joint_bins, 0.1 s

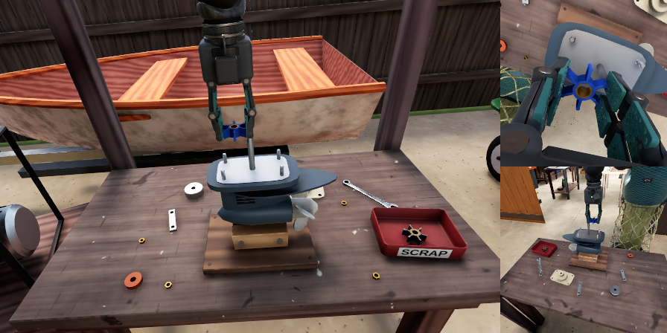R joints 133 34 35 112 -62 -56 37, 688 -193 328, 0 1 -100, 26 -97 -1, 41. Torso joints 704. Base. Camera 236 -331 553, 80 20 -56, 20 -98 -7

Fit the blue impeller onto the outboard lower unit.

128 130 127 127 128 128 127 73 128 128 128 128
